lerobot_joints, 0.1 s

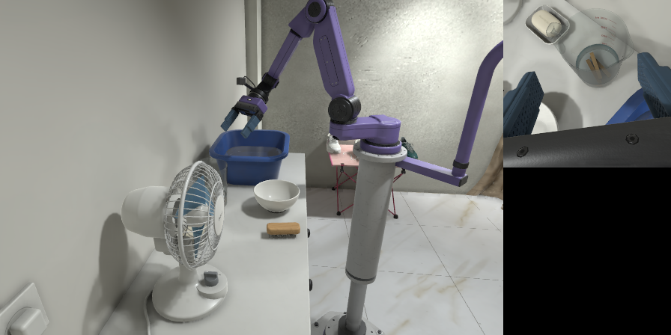R joints 29 44 15 132 73 52 42, 357 -311 244, 76 7 -64, 9 -100 1, 94. Camera 918 534 557, -54 -73 -41, -80 60 -2
{"j1.pos": 29.4, "j2.pos": 44.4, "j3.pos": 15.3, "j4.pos": 131.8, "j5.pos": 73.2, "j6.pos": 51.7, "j7.pos": 42.4, "grip.pos": 100}

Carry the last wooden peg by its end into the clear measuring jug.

{"done": true}
